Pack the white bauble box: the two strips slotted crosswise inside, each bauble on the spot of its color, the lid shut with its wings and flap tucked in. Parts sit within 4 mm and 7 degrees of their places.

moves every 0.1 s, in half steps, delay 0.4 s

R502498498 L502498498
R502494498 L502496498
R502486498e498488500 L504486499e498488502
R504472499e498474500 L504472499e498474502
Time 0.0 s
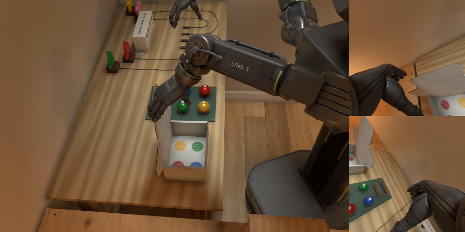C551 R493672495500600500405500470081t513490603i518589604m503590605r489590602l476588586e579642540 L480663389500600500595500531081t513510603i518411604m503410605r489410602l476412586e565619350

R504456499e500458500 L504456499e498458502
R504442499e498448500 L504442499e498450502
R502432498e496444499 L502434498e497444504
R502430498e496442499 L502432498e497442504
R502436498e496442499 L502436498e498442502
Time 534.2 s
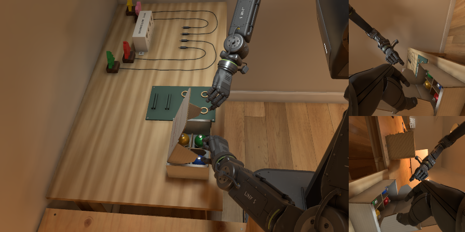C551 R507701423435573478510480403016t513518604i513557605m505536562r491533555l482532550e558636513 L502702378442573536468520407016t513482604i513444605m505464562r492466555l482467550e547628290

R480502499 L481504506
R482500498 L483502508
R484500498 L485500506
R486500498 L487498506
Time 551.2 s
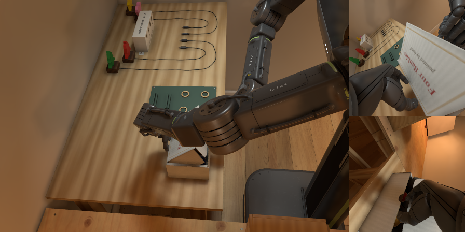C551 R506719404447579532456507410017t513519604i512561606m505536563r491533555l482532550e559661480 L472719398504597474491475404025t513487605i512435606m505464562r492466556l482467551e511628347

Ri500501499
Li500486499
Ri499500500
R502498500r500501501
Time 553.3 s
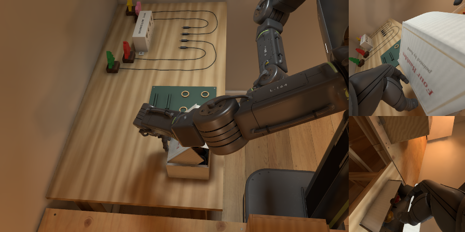C551 R521702402444576532458508410016t513519604i513560605m505536563r492534556l482532550e563662484 L472719398505597474491475404025t513487605i513435606m505464562r492466556l482467551e511628348

L504506501i499487499
R500496502 L504504501
hold
L504504501i499489500
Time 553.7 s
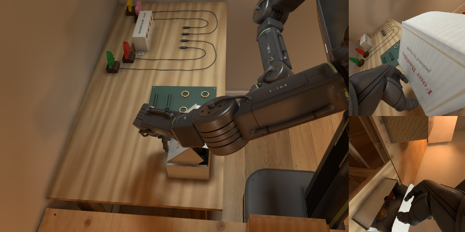C551 R521697402438571533461509408016t513519604i513560605m505536563r492534556l482532550e563662484 L472719398505596474491474404026t513487605i512433605m505464562r492466556l482467551e510628347

L504502501
R502500500
L504502501i499490500
L504502501i499492500
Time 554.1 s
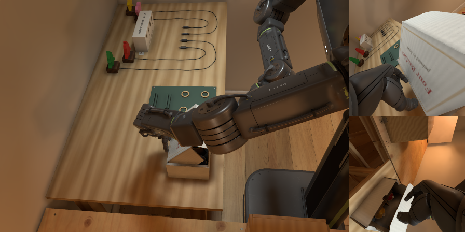C551 R521697403437571533461509408016t513519604i513560605m505536563r492534556l482532550e563662484 L472719398505596474491474404027t513487605i513432605m505464562r492466556l482467551e510627347

L502500500
L502498500i499493500
L502494500i499494500
L504486501i500496500
L504478501i501506500
L504480501i501508500
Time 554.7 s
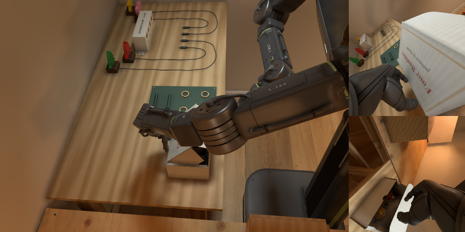C551 R521697403437571533461509408016t513519604i513560605m505536563r492534556l482532550e563662484 L472718397505596474491474404028t513487605i512430605m505464562r492466556l482467551e510627347

Li501508500
hold
hold
L502498500
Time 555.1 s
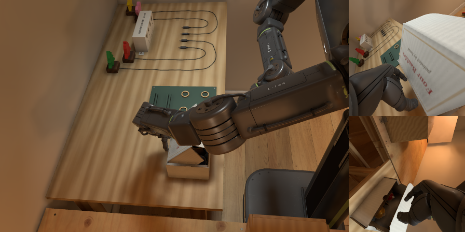C551 R521697403438571533461509408016t513519604i513560605m505536563r492534556l482532550e563662484 L472716398505596473491474404029t513487605i512429606m505464562r492466556l482467551e509625345

hold
R494498501 L506496501
R482498502500500498500 L510492499500500498500
R467500504 L516490500
R459502505 L520488501
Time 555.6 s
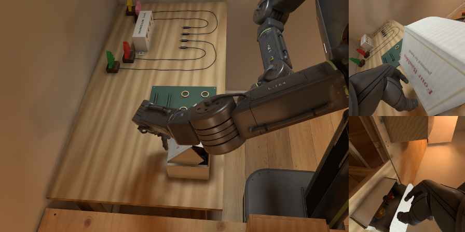C551 R521697403438571533461509408016t513519604i513560605m505536563r492534556l482532550e563662484 L472715398505596473491474404026t513487605i513434606m505464562r492466556l482467551e509625345

R463510505 L518490500500502498500
R477520503 L514496500
R492530501500500502500 L508500499
R500538500499500504500 L506504499
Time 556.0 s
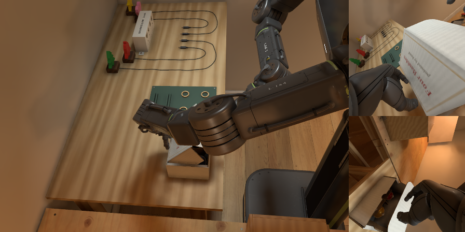C551 R517697403438571533461509408016t513519604i513560605m505536563r492534556l482532550e561661484 L474714398505596473490474404026t513487605i513434606m505464562r492466556l482467551e509624344

R498542502499498506500
R492546503501498508500 L504502501
R483546504501500510500 L504500501
R477544503502500512500i499501500 L504500501
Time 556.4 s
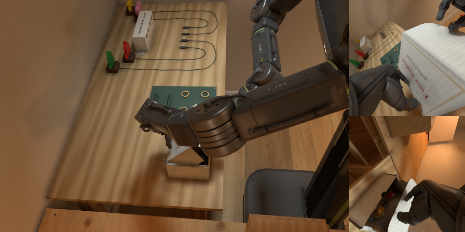C551 R514701403438571533461509408016t513519604i513559605m505536563r492534556l482532550e561661484 L475714398506596473489474404026t513487605i513434606m505464562r492466556l482467551e509623343

R473540502502500512500
R471536502502500512500 L504500499
R477528503501500510500e493500491
R486516502
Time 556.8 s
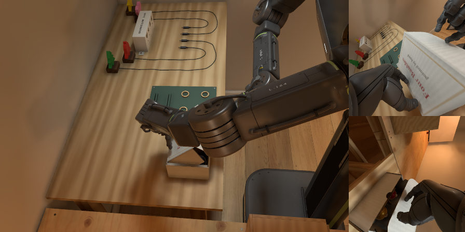C551 R511709404434567534461507408016t513519604i513559605m505536563r492534556l482532550e563663482 L476714398506596473489474404025t513487605i513435605m505464562r492466556l482467551e509623343

L504500501
hold
hold
hold
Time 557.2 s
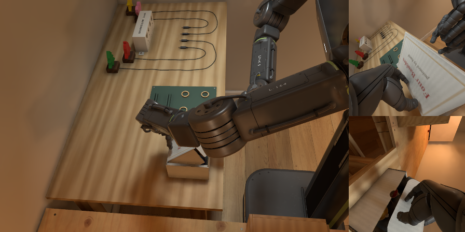C551 R507713404430563534460506408016t513519604i512559605m505536563r492534556l482532550e563663481 L476715397506596473489474404026t513487605i513434605m505464562r492466556l482467551e509623343

R500508500500500502500 L504504499i500499500
R502516500i500502501 L506506499500498498500
R504524501 L508510499
R506526501 L508510497
R508526499 L508510497
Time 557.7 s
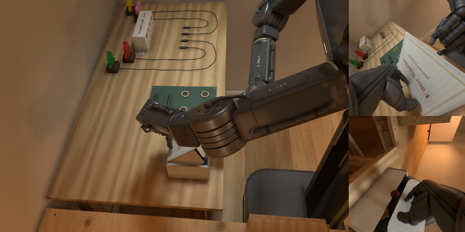C551 R507714404430563534461505408016t513519604i512559605m505536563r492534556l482532550e563663481 L476715398506596473489474404025t513487605i512435605m505464562r492466556l482467551e509624343

R508522499 L506510497i501498500
R510514499
R512504498i499502500
R519498496 Li501497501
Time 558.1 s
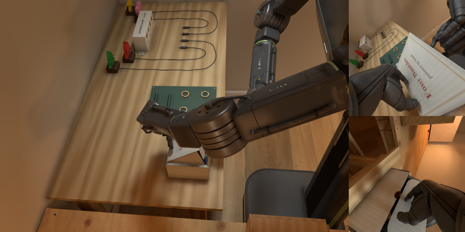C551 R507718404430562534461505408016t513519604i513559606m505536563r492534556l482532550e564664480 L476715398507596474490475404025t513487605i512435605m505464562r492466556l482467551e509624343

R523494497i499502499 L504504499
R531492496500500498500 L504502499
R537490497501500494500i500500499 L502500498
R543488496499500492500i501499500 L502496498
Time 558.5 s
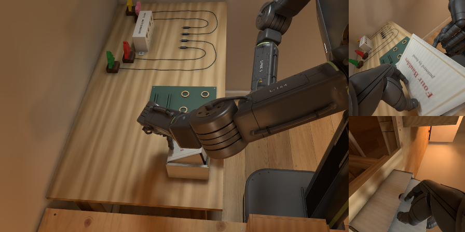C551 R509719404430562534461505408016t513519604i513560606m505536563r492534556l482532550e565665479 L477716398507596474490475404025t513487605i512435605m505464562r492466556l482467551e509625343

R545486496499500490500 L500494500i500497500
R547482496500500488500 L500490500
R547474498498502488500i500499500e505498511 L502484500
R545468508492506485500 L522476499i500501500e492470485
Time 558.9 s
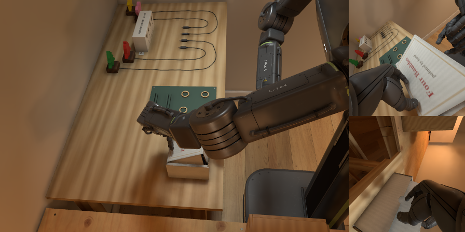C551 R515718403431565534461506408017t513519604i513561605m505536563r492534556l482532550e567665480 L476716397507596474490475404026t513487605i513434606m505464562r492466556l482467551e509625343

R543462522488512486500 L545468496i500502500
R538464531482518485500 L566464493
R534466535480520487500 L576464490498500498500
R526472534481520489500 L574468492
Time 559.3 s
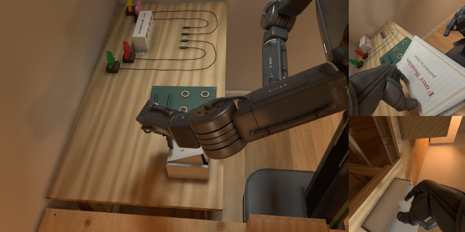C551 R522714404437570533460507409016t513519604i513560605m505536563r492534556l482532550e569665482 L478713397507596474490474404026t513487605i513433605m505464562r492466556l482467551e509623342

R521478527485516494500 L562476492499500496500
R512486518490512497500 L541484495
L523492497
hold
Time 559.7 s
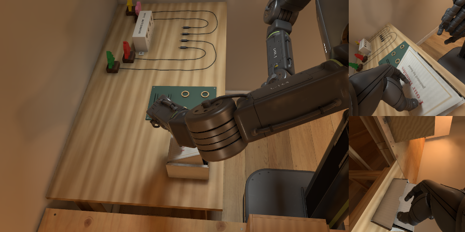C551 R528709409446578531451501413016t513519604i513560605m505536563r492534556l482532550e573664488 L489708396507596473490474404026t513487605i513434605m505464562r492466556l482467551e507615335

hold
hold
L506506501
L508514501502500500500
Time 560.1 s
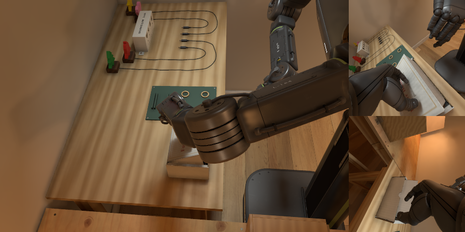C551 R529708410448579531447498415016t513519604i513560605m505536563r492534556l482532550e576663490 L492707396508596473490474404026t513487605i513434605m505464562r492466556l482467551e507612333

L512524502
L514532500
L516538498e502522512
L514540498
L510538499i499499500
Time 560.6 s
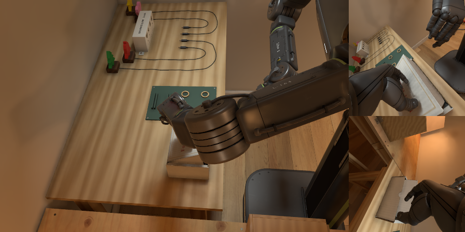C551 R529708410448579531447498415016t513519604i513560605m505536563r492534556l482532550e576663490 L493708396508596473490474404025t513487605i513435605m505464562r492466556l482467551e508613333

L508532499
L506526501
L504520501
Li500498500
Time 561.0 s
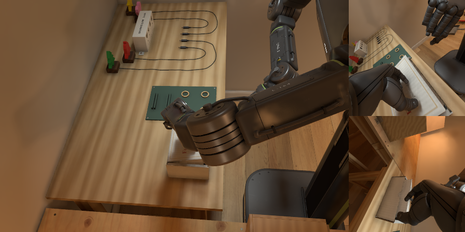C551 R529708410448579531447498415016t513519604i513560605m505536563r492534556l482532550e576663490 L495715396509596474489474404025t513487605i513435605m505464562r492466556l482467551e508617335

L502506500
hold
hold
hold
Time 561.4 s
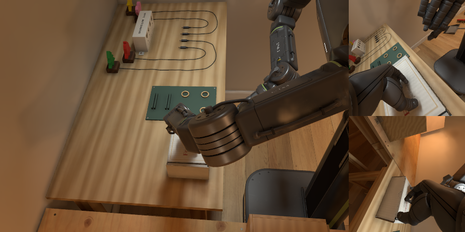C551 R529708410448579531447498415016t513519604i513560605m505536563r492534556l482532550e576663490 L495718396508596474490475404025t513487605i512436605m505464562r492466556l482467551e509620336

L502498498i500497501
L502494498
L502488498i500496501
R502498500 L502482498i500497500
R503496504 L501468492502500502500i500500499
R503492508 L501454480505500505500i500502499
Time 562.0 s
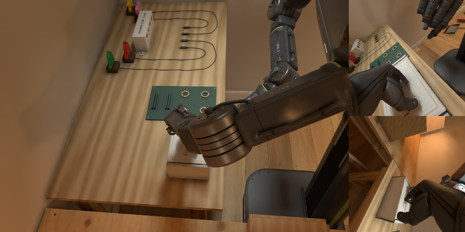C551 R529708410448579531447498415016t513519604i513560605m505536563r492534556l482532550e576663490 L495718396508596474490475404025t513487605i513435606m505464562r492466556l482467551e509620336

R504482519500502498500 L497438451513498512500e517466416
R504472527500504498500 L492430422518498517500i500501500e534460383
R505464535500504498500 L491424400523496521500e556458358
R507462537500504498500 L489420389525496522500e572460356
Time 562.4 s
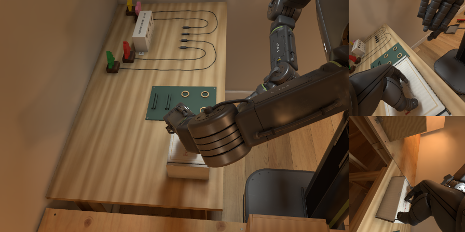C551 R529708411448579531447498415016t513519604i513560605m505536563r492534556l482532550e576663491 L495715395508596474490475404026t513487605i513433605m505464562r492466556l482467551e509617333

R507462539500506498500 L491422390527496522500e585464362
R507464539500506498500 L490424396525496522500e593476377
R506470533 L492438412522496519500e586484403
R504476527500504498500 L493452432516498514500
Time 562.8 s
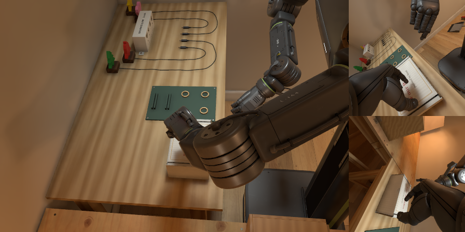C551 R529704415449580532446499416016t513519604i513560605m505536563r492534556l482532550e576661495 L493705384499599484493484402026t513487605i513434605m505464562r492466556l482467551e515610313

R504486517 L498472457
hold
hold
hold
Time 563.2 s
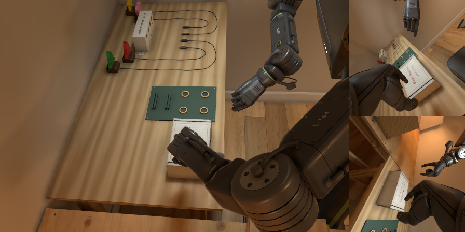C551 R530698421451581533444500417016t513519604i513560605m505536563r492534556l482532550e577658500 L491693368488599497496497400026t513487605i513434605m505464562r492466556l482467551e529606295

L502498500
hold
hold
hold
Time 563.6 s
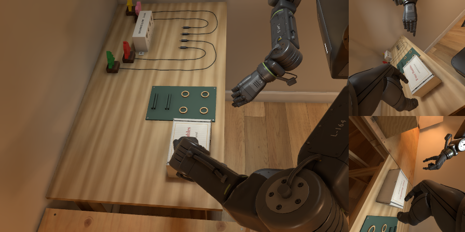C551 R530697422452581534443500418016t513519604i513560605m505536563r492534556l482532550e577657501 L491691364486599500496500400026t513487605i513434605m505464562r492466556l482467551e532606293

hold
hold
L502498502
hold
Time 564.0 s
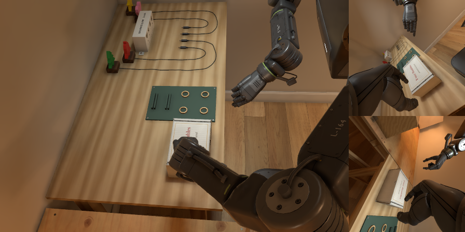C551 R530697422452581534443500418016t513519604i513560605m505536563r492534556l482532550e577657501 L491691364486599500496499400026t513487605i513434605m505464562r492466556l482467551e532606293

hold
hold
hold
hold
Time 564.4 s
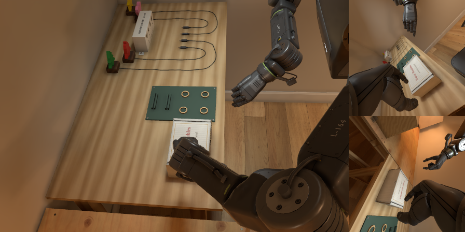C551 R530697422452581534443500418016t513519604i513560605m505536563r492534556l482532550e577657501 L490691364486599500496499400026t513487605i513434605m505464562r492466556l482467551e532606293

done
